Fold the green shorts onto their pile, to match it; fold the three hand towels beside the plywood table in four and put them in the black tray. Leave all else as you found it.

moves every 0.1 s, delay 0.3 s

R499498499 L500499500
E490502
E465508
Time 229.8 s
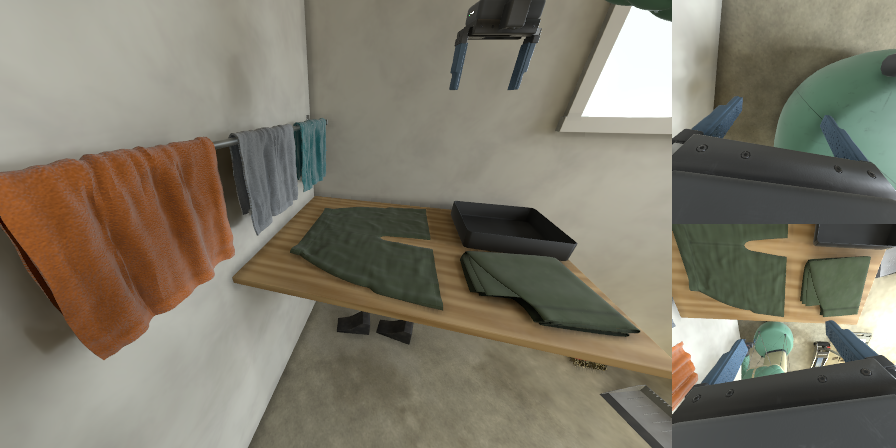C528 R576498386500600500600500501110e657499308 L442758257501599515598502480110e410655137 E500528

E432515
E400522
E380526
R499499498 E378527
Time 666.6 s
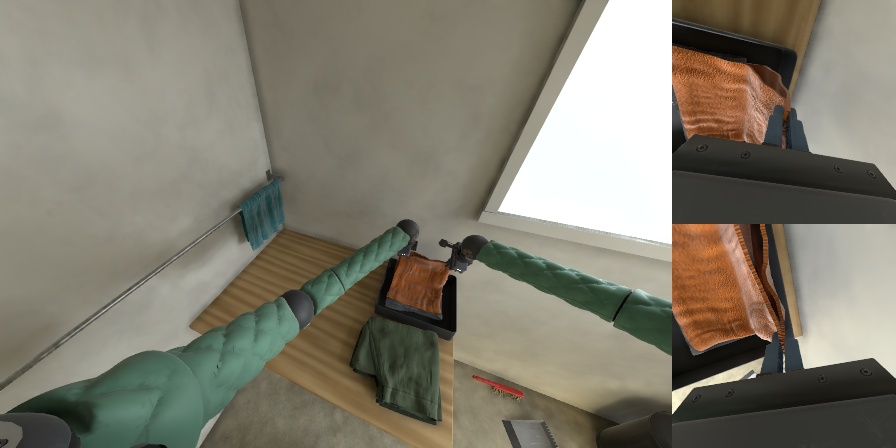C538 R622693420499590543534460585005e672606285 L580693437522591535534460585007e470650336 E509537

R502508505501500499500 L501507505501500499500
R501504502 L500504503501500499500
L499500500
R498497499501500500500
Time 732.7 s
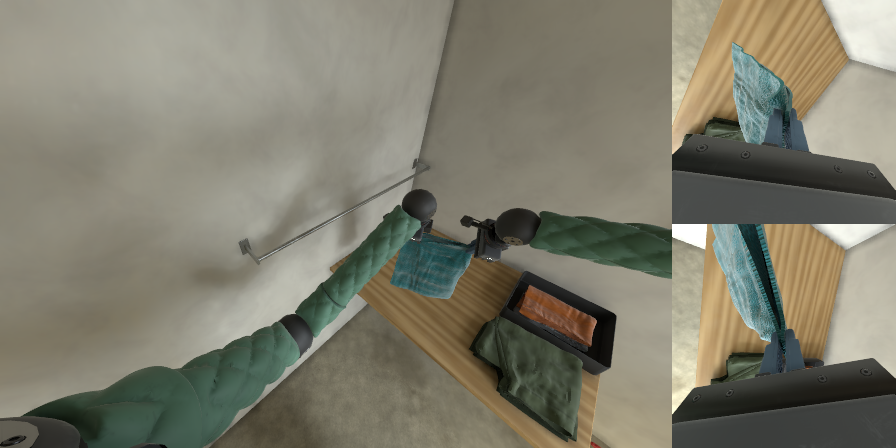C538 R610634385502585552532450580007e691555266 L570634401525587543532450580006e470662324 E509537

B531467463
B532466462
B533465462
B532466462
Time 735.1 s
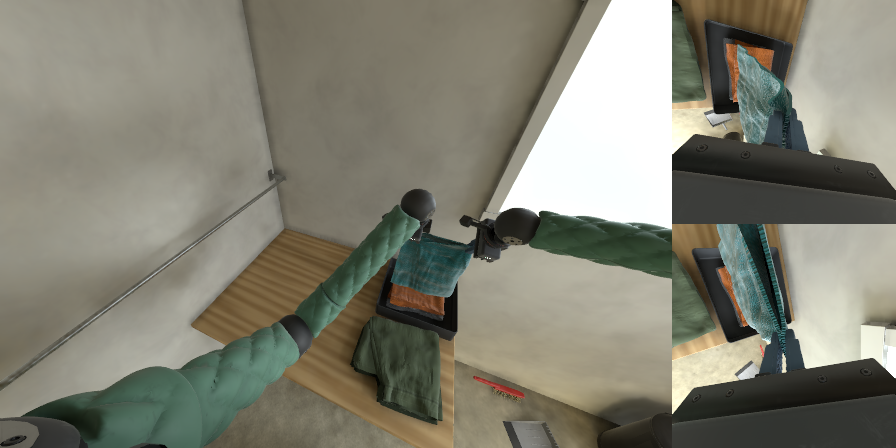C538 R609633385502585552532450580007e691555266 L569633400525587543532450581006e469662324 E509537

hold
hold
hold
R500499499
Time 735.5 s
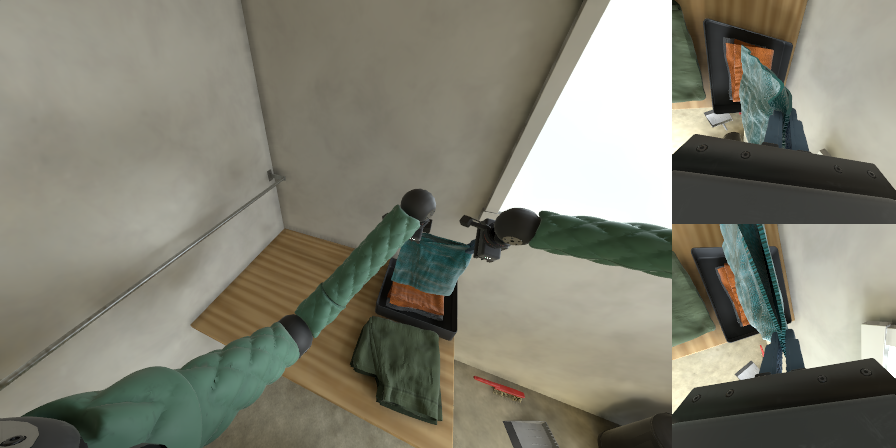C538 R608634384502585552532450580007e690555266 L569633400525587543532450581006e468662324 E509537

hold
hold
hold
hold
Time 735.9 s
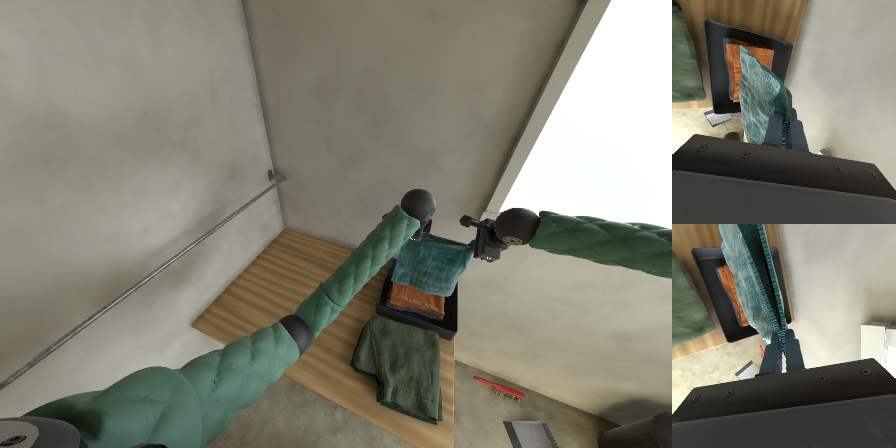C538 R609634385502585552532450580007e690555266 L569633400525587543532450581006e469662324 E509537

hold
hold
hold
hold
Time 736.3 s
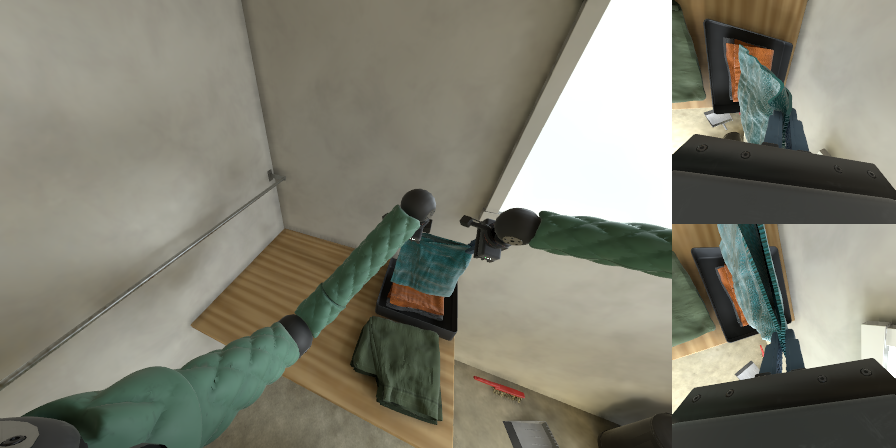C538 R609634385502585552532450580007e690555266 L569633400525587543532450581006e469662324 E509537

hold
L499498499
hold
hold
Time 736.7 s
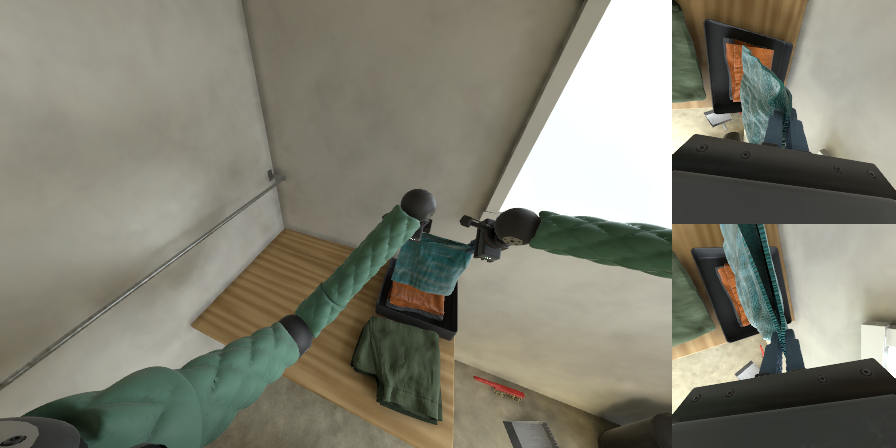C538 R609634385502585552532450580007e690555266 L569633400525587543532450581006e469662324 E509537

R496502496499500500500 L496503496499500501500
R494507493497500501500 L494508494497501502500
R493510493496500502500 L494512493496501502500
R493511494495501502500 L494512493495500502500
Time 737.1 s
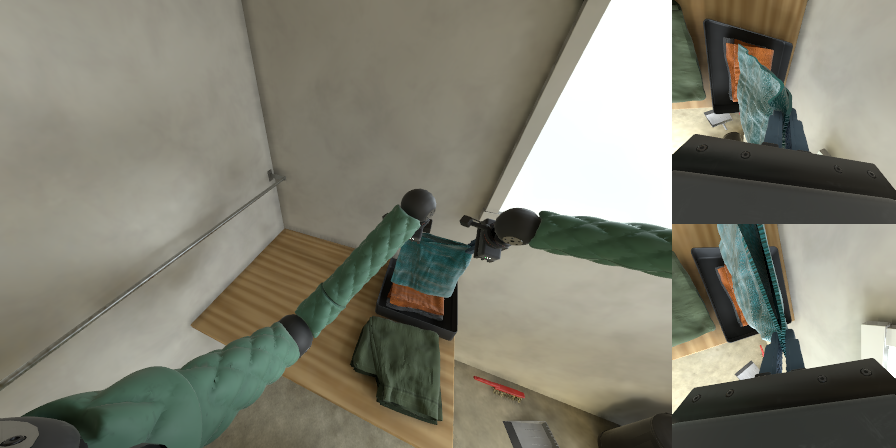C538 R609634385502585552532450580007e690555266 L569633400525587543532450581006e469662324 E509537

R494514494494501502500 L494514494495500502500
R494515494494500502500 L495516495494501502500
R495516495494500502500 L496518496494501503500
R497517497495500502500 L498518498495500503500e502499500
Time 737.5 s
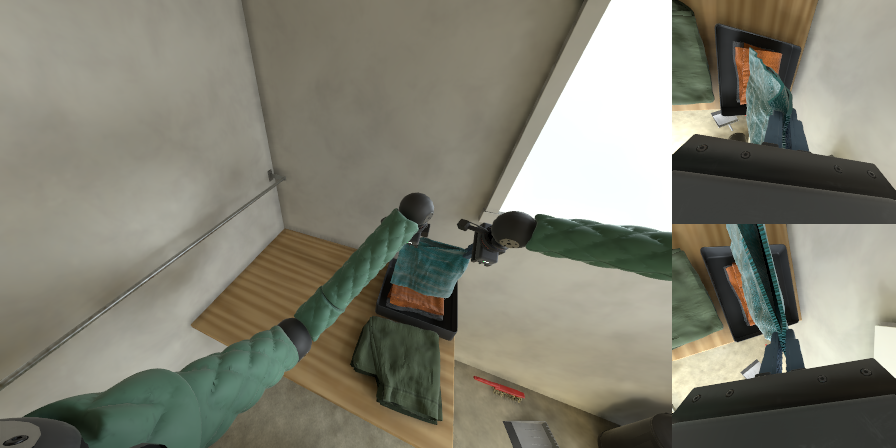C538 R607638382500588548533455583007e690556268 L567638398523589539533456583006e468664322 E509537

R499519501496500502500 L500520501496500502500e501499501
R501520505497500501500 L501520505497500501500
R502520508498500501500e493505517 L502519509
R504519511498500501500 L504517511498500501500
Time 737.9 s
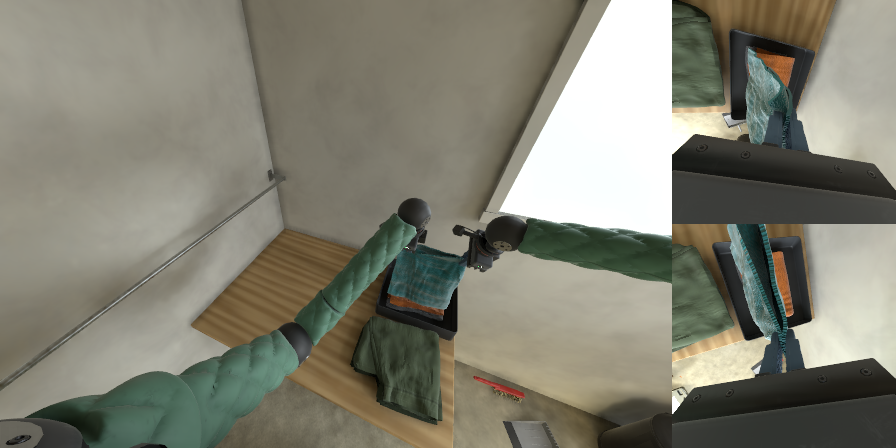C538 R606647381497592539535464586007e688558271 L566648397519593531535464587006e468666320 E509537

R505515514 L505515514
R506512517 L507511518499501500500
R508509520499500500500 L508509521499501500500
R509508522 L508508522499500500500
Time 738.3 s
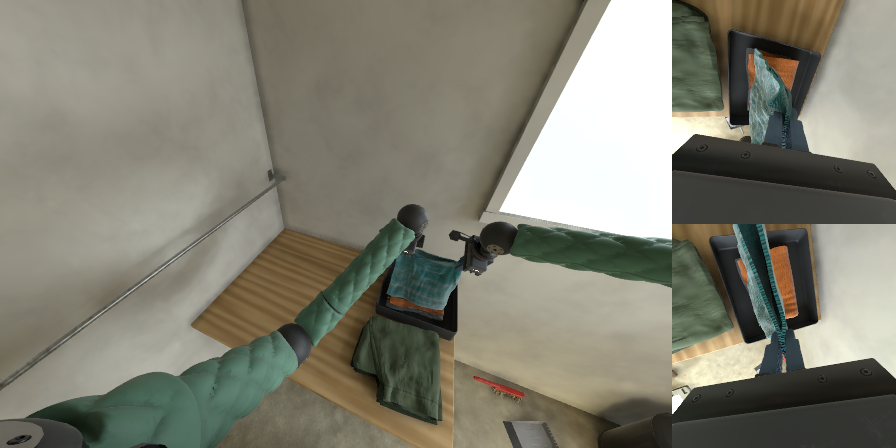C538 R607655385496593536535467588007e687559275 L568655401518594528535467587006e468666320 E509537

R509509523 L508510522e512485513
R508511521 L508511521e511486513
R508513520501500500500 L508512520501500500500e510487511
R507514518502500499500 L507514518502500499500
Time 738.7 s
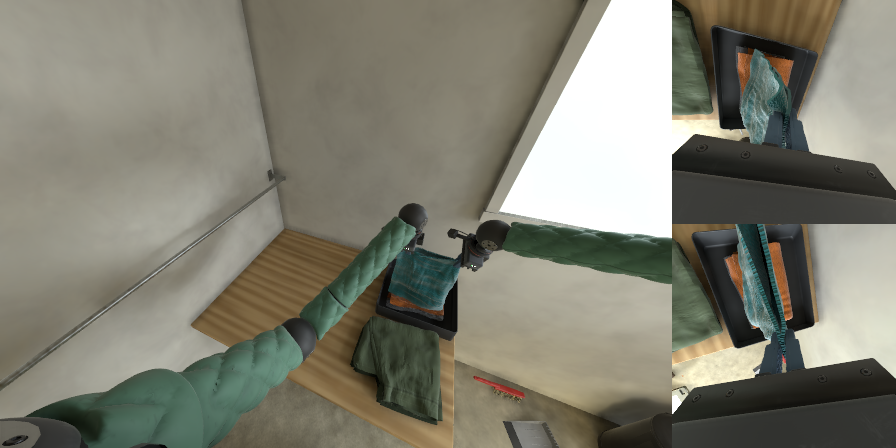C538 R611660393496594535535469588007e684561281 L571661410518595527536468588006e472662322 E509537

R507516518503500499500e489508520 L507515518502500499500
R506517517503500499500 L506517516502500499500
R506518517503500499500 L506518516502500499500
R506518516 L505519516502500499500
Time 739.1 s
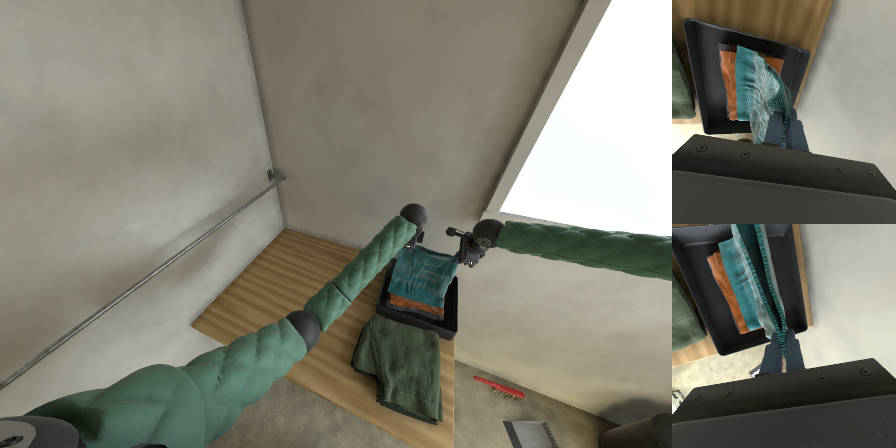C538 R615667403496593537535467588007e681564287 L575668420519594528535467587006e475658326 E509537

R505517515502500499500 L506516515502501499500
R505516514502500499500 L506516514502501499500
R505516513502500499500 L505516513502500499500
R505516513502501499500 L504515513502500499500
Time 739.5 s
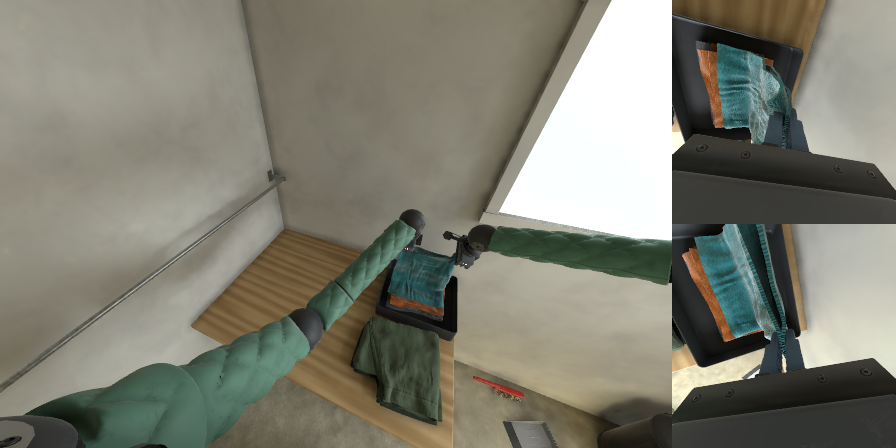C538 R617676410497592539535464587007e678568291 L578676426520593531535464587006e476658326 E509537

R505515512502501499500 L504515512502500499500e510491509
R504515510502500499500e488511517 L504514511502500499500
R503514510502500499500 L503514511
R503511510502500499500 L503512510502500499500
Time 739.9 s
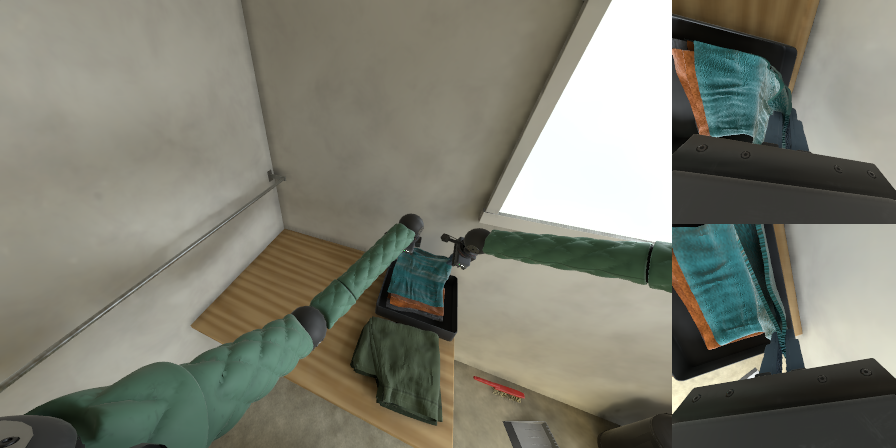C538 R620684417498591542535461585007e674573296 L581684433521592533535461585006e479655327 E509537

R503512508 L502512508
R502510507501500499500 L503510506
R501509506501500499500 L502508506501500500500
R502507505 L501507505
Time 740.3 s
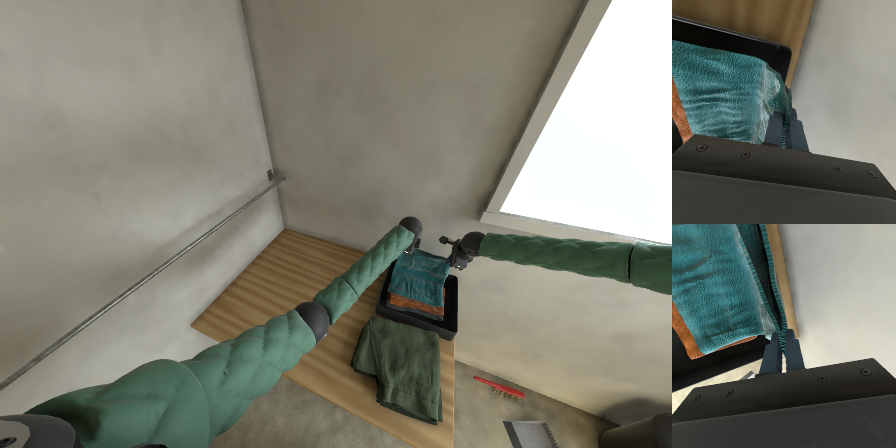C538 R622690422499590544534459585007e672575300 L583691438522591535534459585006e481653328 E509537

R501503502501500500500 L500503503
R499500500 L499499500501500499500
hold
hold
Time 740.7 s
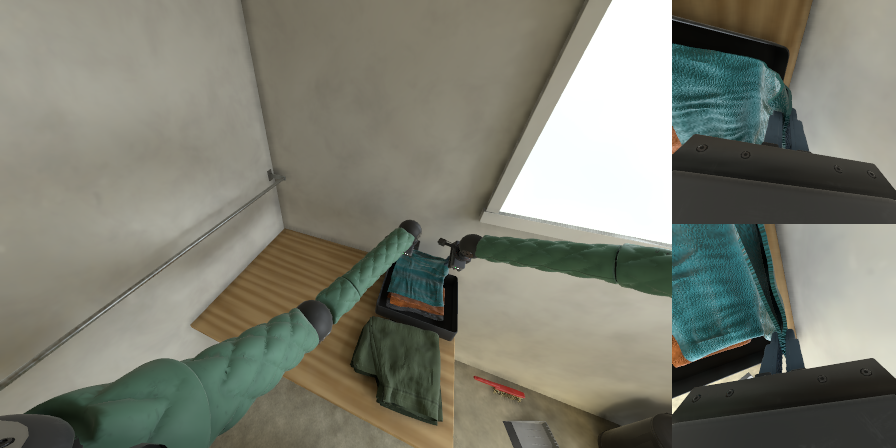C538 R623695425499589545534458584007e670578302 L584695441522591536534458584006e483652329 E509537

hold
hold
R499498498 L500499500
hold
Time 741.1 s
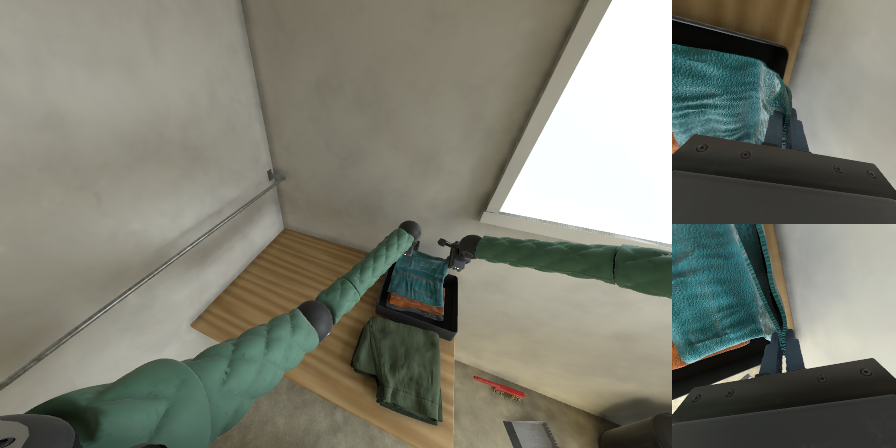C538 R623695425499589545534458584007e670578302 L584695441522590537534458584006e483652329 E509537

hold
L499497498
hold
hold
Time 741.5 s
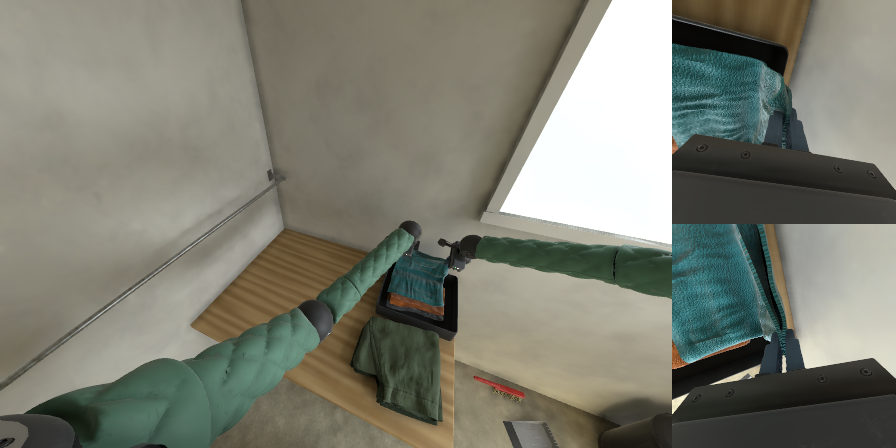C538 R623695425499589545534458584007e670578302 L584695441522590536534458584006e483652329 E509537

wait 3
R497498494501500499500 L497498495501500499500
R494498489502500499500 L494498489502500499500
R493498485502500499500 L492499485503500499500
R492499483503500499500 L493499484503501499500
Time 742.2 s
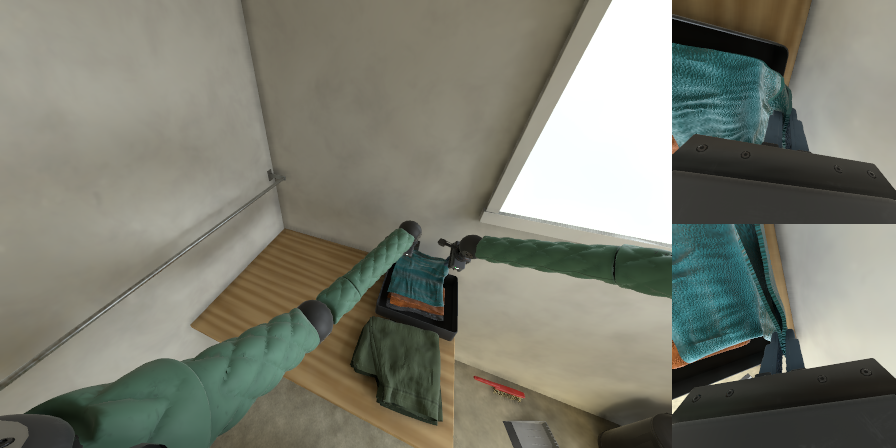C538 R623695424500589546534457584007e670578301 L584695440523590537534457584006e482653328 E509537

R491500481503500499500e501504498 L493499483503501499500
R491502481502500499500e500505499 L492502482502500499500
R492505482 L491505481
R491510479499500500500 L491509480500500500500e494507493
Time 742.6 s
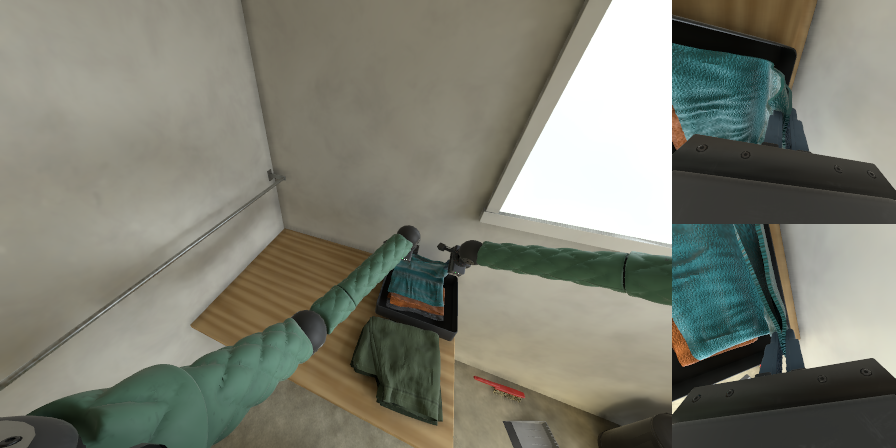C538 R621695418501587549533454582007e673578297 L582695434524588540534454582006e477660323 E509537

R490512480 L491512480e494507494
R490514480499500500500 L490514480499500500500
R491516480498500501500 L490516481498500501500
R491515480497500502500 L492516481497500501500
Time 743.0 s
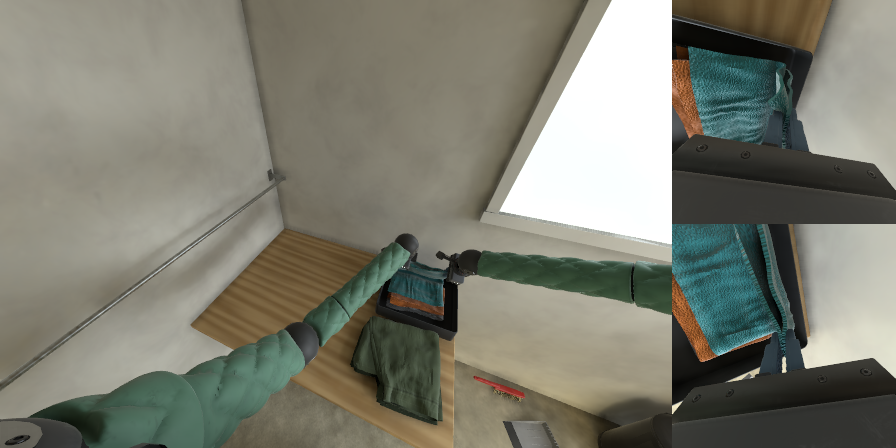C538 R617699410501587549533454582007e675581294 L578699426524588541533453582006e472666318 E509537

R492517481496500502500 L492516482496500502500
R493517483496500501500 L492517483496500502500
R493516484496500501500 L492516484496500502500
R493515485496500501500 L493515485496500501500
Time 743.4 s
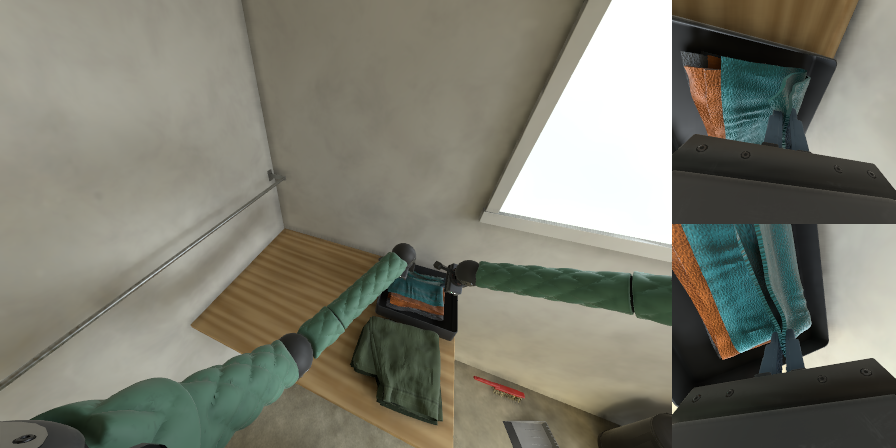C538 R614707402499589545534458584007e675585293 L575707418522590537534458584006e469670313 E509537

R493513486497500501500 L494514486497500501500e501500499
R493512487497500501500 L494512488497500501500
R494510489498500501500 L494509490
R495508491498500501500e495504507 L496507491498501501500
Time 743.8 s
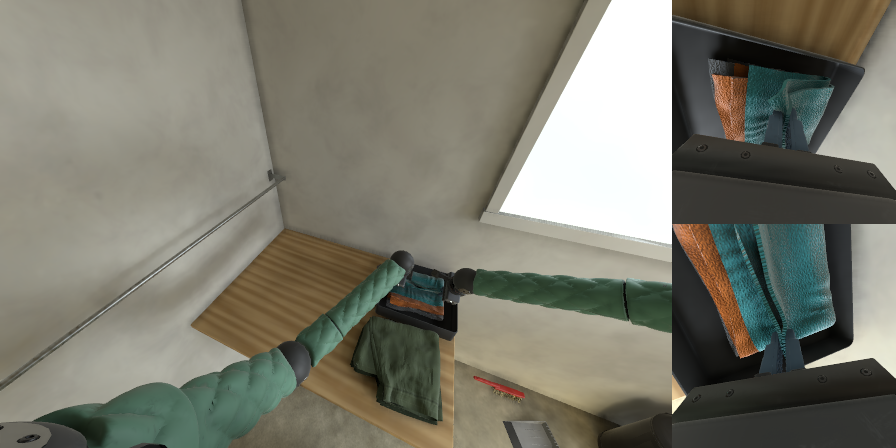C538 R612714396498591540535463586007e675587293 L573714412520593532535463586006e467673309 E509537

R497504493e495501508 L497504493
hold
hold
hold
